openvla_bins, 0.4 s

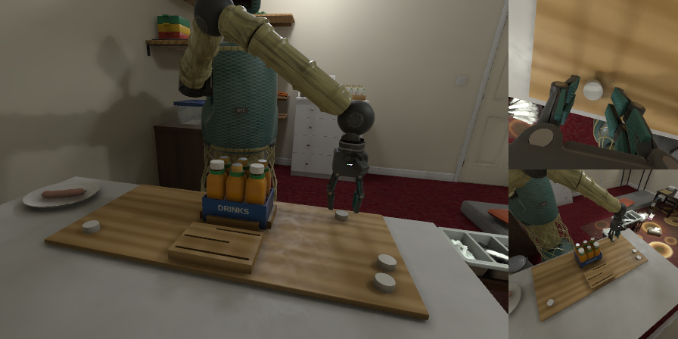R 247 91 724, -3 95 32, -97 -10 21, 54. Camera 373, 3 -95 -32

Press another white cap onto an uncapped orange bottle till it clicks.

128 145 133 128 128 128 123
